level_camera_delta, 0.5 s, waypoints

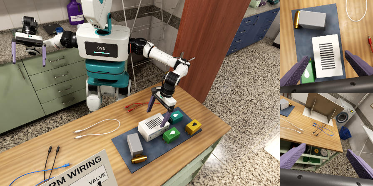R -558 601 836, 20 52 -83, -83 -36 -43, 128. L 148 784 646, -19 97 -14, -56 1 83, 114. Base. Camera 919, 5 68 73, 100 -8 0

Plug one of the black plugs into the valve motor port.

R500500500 L500558499501501501500 B500500500
